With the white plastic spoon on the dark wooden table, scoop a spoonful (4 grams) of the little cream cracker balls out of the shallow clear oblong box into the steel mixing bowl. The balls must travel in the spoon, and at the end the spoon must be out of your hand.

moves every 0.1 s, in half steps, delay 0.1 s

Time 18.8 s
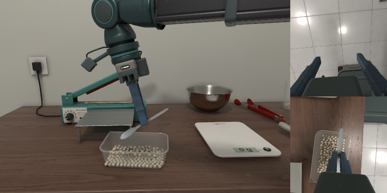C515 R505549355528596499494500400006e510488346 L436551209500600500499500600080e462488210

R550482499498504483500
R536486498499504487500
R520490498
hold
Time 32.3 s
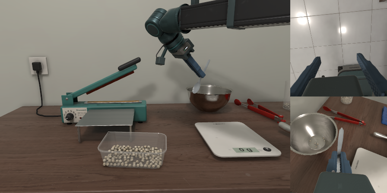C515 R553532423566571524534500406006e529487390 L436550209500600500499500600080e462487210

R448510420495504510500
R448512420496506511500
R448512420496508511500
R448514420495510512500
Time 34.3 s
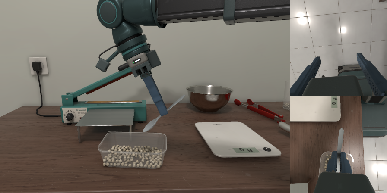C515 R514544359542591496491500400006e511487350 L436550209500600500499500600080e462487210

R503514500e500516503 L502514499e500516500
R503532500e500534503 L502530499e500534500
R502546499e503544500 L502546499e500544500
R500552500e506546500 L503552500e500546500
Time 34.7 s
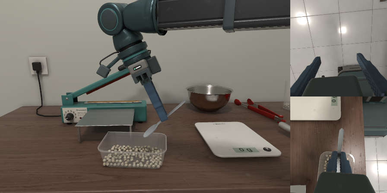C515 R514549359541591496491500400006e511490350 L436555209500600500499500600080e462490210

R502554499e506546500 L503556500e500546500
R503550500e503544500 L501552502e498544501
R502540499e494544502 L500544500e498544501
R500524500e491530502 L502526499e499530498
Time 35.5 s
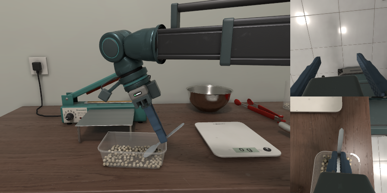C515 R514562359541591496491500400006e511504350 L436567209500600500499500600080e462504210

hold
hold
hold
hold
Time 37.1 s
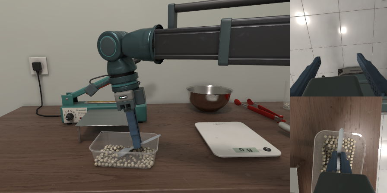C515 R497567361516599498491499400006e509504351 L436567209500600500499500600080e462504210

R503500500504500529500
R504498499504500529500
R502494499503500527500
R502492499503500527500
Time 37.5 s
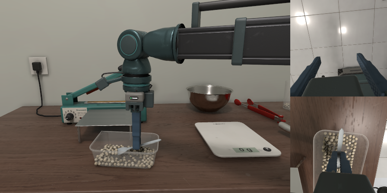C515 R497567361496600500491500400006e520504349 L437567209500600500499500600080e462504210

R500488500502500530500
R500484500502500530500
R500482500504500529500
R500480500503500527500
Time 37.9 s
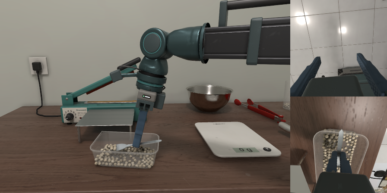C515 R497565361475597502491499400006e532504347 L436567209500600500499500600080e462504210

R499480498501500523500
R500484500502500517500
R500490500
R500494500
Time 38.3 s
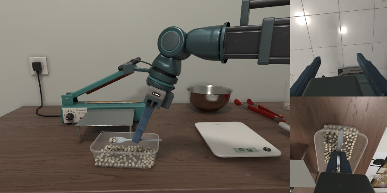C515 R497562361462592503491500400006e541504346 L436567209500600500499500600080e462504210

hold
hold
hold
hold
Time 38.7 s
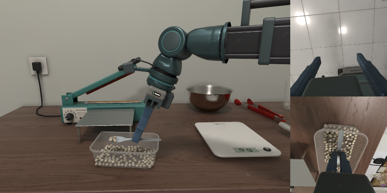C515 R496562361461592503491500400006e542504346 L436567209500600500499500600080e462504210

hold
R503486500e502490499 L500486500e500490500
R503470500e502474499 L500470500e500474500
R502454499e502460499 L502454499e500460500
R502444499e504456499 L503444500e500456500
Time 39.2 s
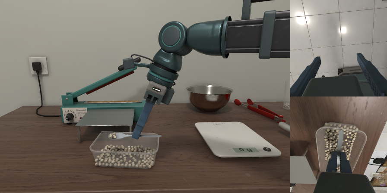C515 R496559361461592503491500400006e542502346 L436564209500600500499500600080e462502210

R500440500e507454496 L502440499e500454500
R503440500e506454498 L502440499e500454500
R502446499e502456499 L502446499e500456500
R502460499e494462500 L503458500e500462500
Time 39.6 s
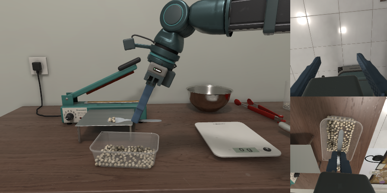C515 R496548361460592503491499400006e542492346 L436554209500600500499500600080e462492210

hold
hold
hold
hold
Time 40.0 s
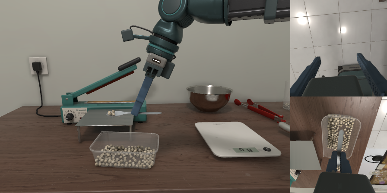C515 R496545361461592503491500400006e542487346 L436550209500600500499500600080e462487210

hold
R511496509501500502500
R523494520
R536494532501500504500
R547492544500498506500
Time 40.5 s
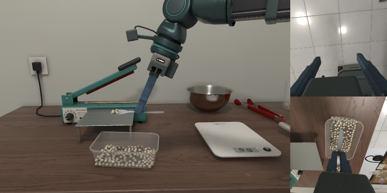C515 R499545364460592503492500400006e544487347 L436550209500600500499500600080e462487210

R559492555500498506500
R567492564502498506500
R572492567502498506500
R572492567501498504500
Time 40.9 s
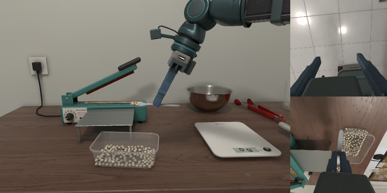C515 R512543376456590503493500400006e555487356 L436550209500600500499500600080e462487210

R574492568501498504500
R574492568501498504500
R574494568
R571494568501500502500
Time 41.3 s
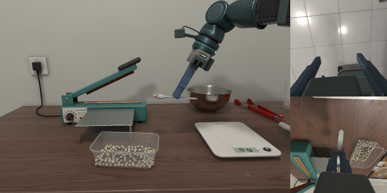C515 R527542391453588502495500400006e569487368 L436550209500600500499500600080e462487210

R574494568501498502500
R574496568501498502500
R572496567
R572498567500498500500
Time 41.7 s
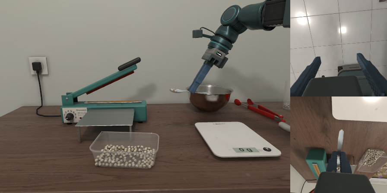C515 R541542405451587502496500400006e581487380 L436550209500600500499500600080e462487210

R574498568
R574498568502498499500
R572500567502498499500
R572500567
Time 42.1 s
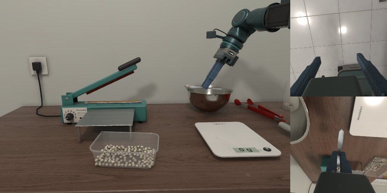C515 R557542420451587501498500400006e592487394 L436550209500600500499500600080e462487210

R572500567500498497500
R571500565
R571500565500498497500
R571500565
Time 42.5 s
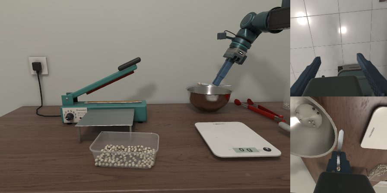C515 R571542435452588501499500400006e603487408 L436550209500600500499500600080e462487210

R571500565500498497500
R568502562502498496500
R562510555501498486500
R551518546500500476500
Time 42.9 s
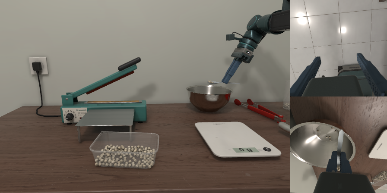C515 R586543449455589500501500400006e614487422 L436550209500600500499500600080e462487210

R536522532499500469500
R523522520501500465500
R513518512501500462500 L500498497
R505514509501500459500
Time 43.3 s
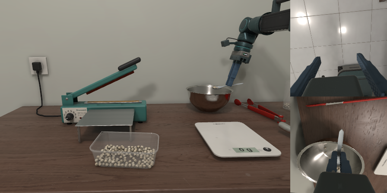C515 R592548455476597500501500400006e611487431 L436550209500600500499500600080e462487210

R500508506500500460500
R496500501501500462500 L502498499
R493494498501500462500
R490488498501500462500
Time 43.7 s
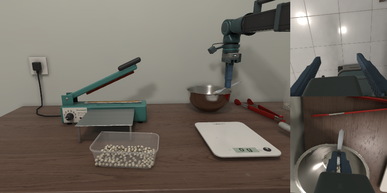C515 R592550457505600501501500400006e596487432 L436550209500600500499500600080e462487210

R489482499500500460500
R487478498500500460500
R485472498501500462500
R485466498499500463500
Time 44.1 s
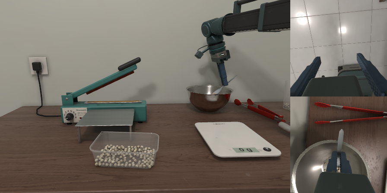C515 R589546457533594501501501400006e578487432 L436550209500600500499500600080e462487210

R485460498498500462500
R485454498500500460500
R483448499501500462500
R483448499499500463500
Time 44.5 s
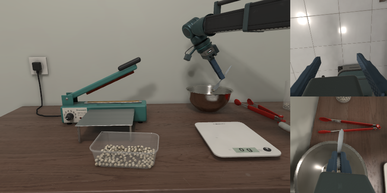C515 R585538456558581501501500400006e561487433 L436550209500600500499500600080e462487210

R487454498500500470500
R492464497500500479500
R497478497501500489500
hold
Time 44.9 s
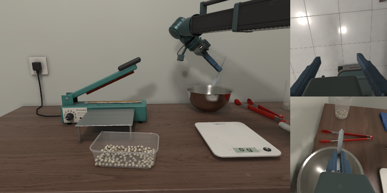C515 R582530456573568501501500400006e549487434 L436550209500600500499500600080e462487210

hold
hold
hold
R495496494500496500500
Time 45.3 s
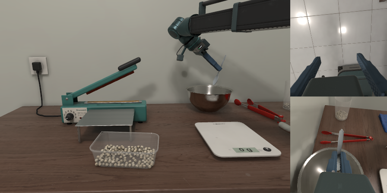C515 R582530456573568502501501400006e548487434 L436550209500600500499500600080e462487210

R489496488500490500500
R483496483500482500500
R477496480500476500500
R468496472500470500500
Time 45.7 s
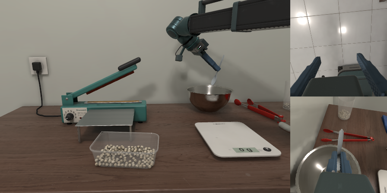C515 R579530454573568508511500401006e546487429 L436550209500600500499500600080e462487210

R462498469500464500500
R460498466500462500500
R460496466500462500500
R460496466500462500500
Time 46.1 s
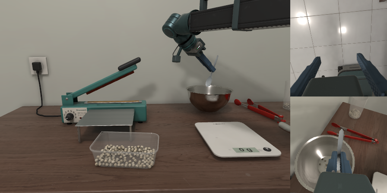C515 R571530448569568526536500407006e543487413 L436550209500600500499500600080e462487210

R457498466500462500500
R457498466500462500500
R457498466500462500500
R458498465500462500500
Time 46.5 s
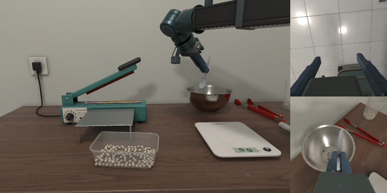C515 R562530441559568544561500420006e541487396 L436550209500600500499500600080e462487210

R457498466501464502500
R457498466501464502500
R455498465500462500500
R457496463500462500500
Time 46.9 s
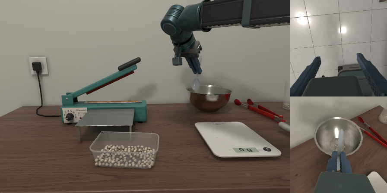C515 R552530434544568559580500440006e542487381 L436550209500600500499500600080e462487210

R457496463500462500500
R455498465500462500500
R454498463500462500500
R454498463498462501500
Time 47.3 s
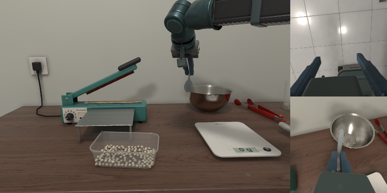C515 R543530426527568569593499464006e544487368 L436550209500600500499500600080e462487210

R456500462498462501500
R454500463498462501500
R454500463498462501500
R454502463498462501500
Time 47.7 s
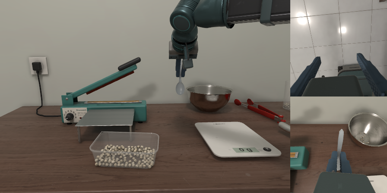C515 R533530418507569573600499492006e547487358 L436550209500600500499500600080e462487210

R456504462496462501500
R454504463496462501500
R454504463494464500500
R454506463496464498500
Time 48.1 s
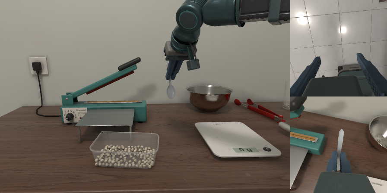C515 R523531410487571570598500519006e550487352 L436550209500600500499500600080e462487210

R454506460494462500500
R454506460494462500500
R453508462495462497500
R453508462493462495500
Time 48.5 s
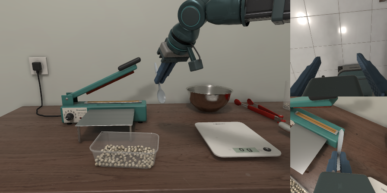C515 R512533402470574561589499545006e551487349 L436550209500600500499500600080e462487210

R454508460492464497500
R454508460493464495500
R453508459493464495500
R452510457493462495500
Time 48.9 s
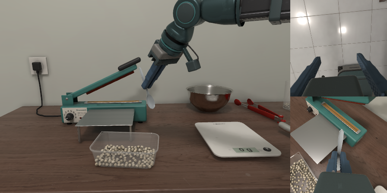C515 R502536394458577547574499568006e549487349 L436550209500600500499500600080e462487210

R453510456495462494500
R453510456493464492500
R453510456493464492500
R453510456495464491500
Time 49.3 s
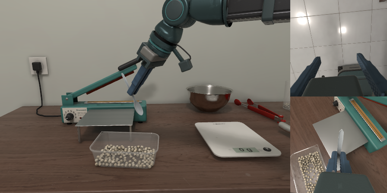C515 R492538384451582531553500585006e543487351 L436550209500600500499500600080e462487210

R455508455496464493500
R455508452496464493500
R458510452496464490500
R462508456498468491500
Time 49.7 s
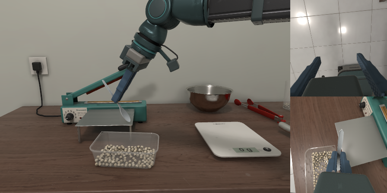C515 R482541374451586515529499596006e535487352 L436550209500600500499500600080e462487210

R468506464498474494500
R478502474499480496500
R486502481499486496500
R494500490
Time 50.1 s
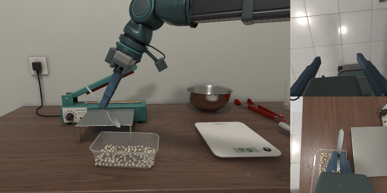C515 R475543368453588506511499599006e527487352 L436550209500600500499500600080e462487210

R499498496500498500500
hold
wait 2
R503506500e498510501 L502506499e500510500
R503524500e498526501 L502524499e500526500
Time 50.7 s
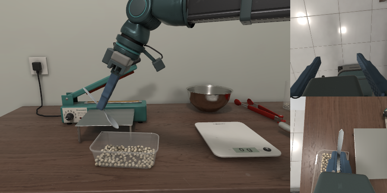C515 R475543367454589505509500600006e525487351 L436550209500600500499500600080e462487210

R502540499e496540501 L502540499e500540500
R500550500e493546501 L502550499e500546500
R502552499e491546502 L503552500e500546500
R503548500e496544501 L503548500e500544500
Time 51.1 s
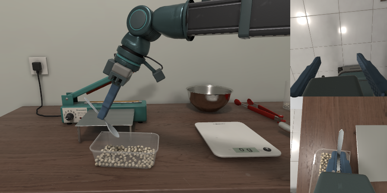C515 R475550367454589505509500600006e525495351 L436558209500600500499500600080e462495210

R503538500e503544500 L501540502e498544501
R503522500e503526500 L500522500e498526501
R502504499 L502504499
hold
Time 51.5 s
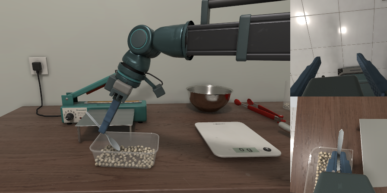C515 R475559367454588505509500600006e525503351 L436566209500600500499500600080e462503210

hold
hold
hold
hold
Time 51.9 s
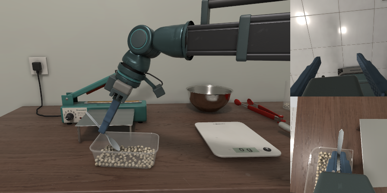C515 R475559367454588505509500600006e525503351 L436566209500600500499500600080e462503210

hold
hold
R506502500499502496500
R511508501498502489500
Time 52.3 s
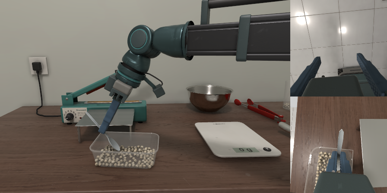C515 R475559367454588505509500600006e525503351 L436566209500600500499500600080e462503210

R516514500498504483500
R523516499497504479500
R530514498496504477500
R533512495497502479500
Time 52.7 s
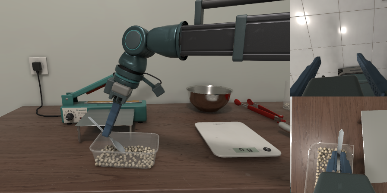C515 R478562367464593504512500599006e522503352 L436566209500600500499500600080e462503210

R534508494498500483500
R534506494498500486500
R536504495498500486500
R536502495499500487500
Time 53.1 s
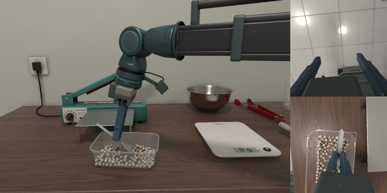C515 R485564366477597503512500599006e521503352 L436566209500600500499500600080e462503210

R529502496498500486500
R519502497496500480500
R507502499496500474500
R500500500497500473500
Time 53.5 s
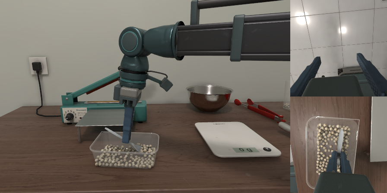C515 R490565365489599501513500599006e519503353 L436566209500600500499500600080e462503210

R497498500496500474500
R497494500496500474500
R500492500496500474500
R502488499497500473500
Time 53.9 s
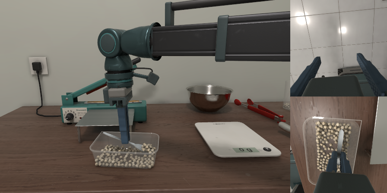C515 R490566365508600499513500599006e507503355 L436566209500600500499500600080e462503210

R502486499496500474500
R502484499496500474500
R504480499496500474500
R504478499496500474500
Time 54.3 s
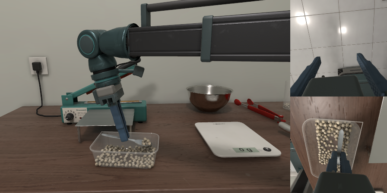C515 R490564365527596496513500599006e495503357 L436566209500600500499500600080e462503210

R504480499497500479500
R504484499500500484500
hold
R502494499
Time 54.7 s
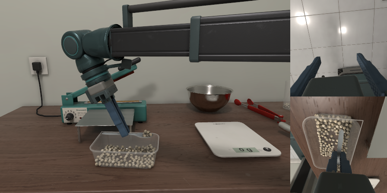C515 R490560365542591495513500599006e487503358 L436566209500600500499500600080e462503210

hold
hold
hold
R503496500
